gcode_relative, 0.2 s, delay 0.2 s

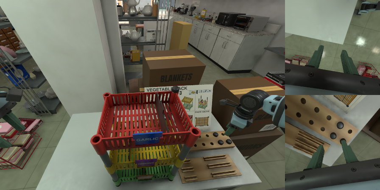R 430 -491 147, 0 0 -100, 68 -73 0, 45. L 383 347 354, -1 0 -100, -100 4 1, 45. Base. Head -7 40. Camera 155 -11 660, 76 -10 -64, -13 -99 0

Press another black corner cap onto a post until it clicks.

T1 G91 G1 X-1.8 Y-18.9 Z-30.3
